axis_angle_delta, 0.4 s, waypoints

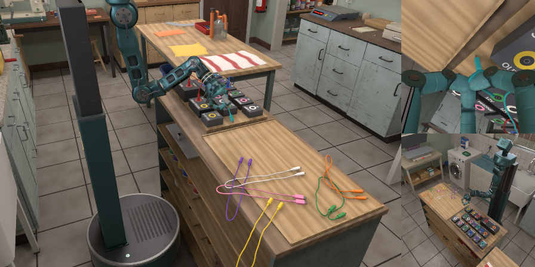R 464 -162 1001, 46 -10 -88, -11 98 -17, 0, tips 0 -5 135, 7 4 136, -8 5 137. Base. Camera -180 -1329 1717, 34 77 -54, 92 -40 1

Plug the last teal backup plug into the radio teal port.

position: -2.4 -0.6 -4.2; rotation: 0.29 0.81 0.51 3.8; gripper: 0.2; thumb: 0.0 1.1 -0.9; index: -1.7 -1.0 -1.4; middle: 1.7 -1.0 -1.6
base: 0.0 0.0 0.0
